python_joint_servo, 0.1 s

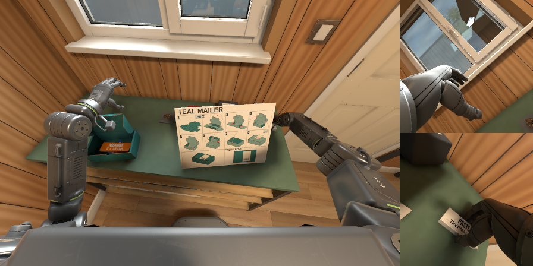R joints 51 41 -66 42 74 -29 -3, 641 -406 13, 3 0 -100, 100 2 3, 31, tips 12 13 105, 18 57 106, 3 56 105, -10 56 102, -24 57 92. L joints 5 30 12 129 36 -52 3, 536 287 323, 70 -12 -71, -70 12 -71, 68, tips 13 1 104, 18 -79 105, 4 -79 106, -10 -79 102, -23 -80 90. Torso joints 755. Base. Head 0 54. Camera 126 0 656, 59 0 -81, 0 -100 0
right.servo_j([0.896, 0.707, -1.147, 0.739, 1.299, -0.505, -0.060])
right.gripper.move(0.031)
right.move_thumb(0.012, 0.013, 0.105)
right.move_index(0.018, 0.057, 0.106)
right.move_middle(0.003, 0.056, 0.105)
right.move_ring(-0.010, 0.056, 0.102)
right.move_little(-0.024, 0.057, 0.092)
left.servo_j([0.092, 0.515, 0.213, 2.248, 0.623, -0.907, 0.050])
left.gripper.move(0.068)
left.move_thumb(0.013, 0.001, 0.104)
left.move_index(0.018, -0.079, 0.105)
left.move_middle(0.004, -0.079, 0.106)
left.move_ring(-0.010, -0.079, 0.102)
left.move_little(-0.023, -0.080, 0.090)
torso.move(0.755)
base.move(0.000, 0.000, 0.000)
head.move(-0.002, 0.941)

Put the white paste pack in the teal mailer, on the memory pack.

right.servo_j([0.894, 0.705, -1.146, 0.736, 1.301, -0.500, -0.064])
right.gripper.move(0.016)
right.move_thumb(0.013, 0.029, 0.102)
right.move_index(0.017, 0.050, 0.104)
right.move_middle(0.003, 0.054, 0.104)
right.move_ring(-0.010, 0.055, 0.102)
right.move_little(-0.024, 0.054, 0.092)
left.servo_j([0.093, 0.515, 0.212, 2.248, 0.622, -0.908, 0.051])
left.move_thumb(0.013, 0.002, 0.105)
left.move_index(0.018, -0.080, 0.105)
head.move(0.000, 0.941)
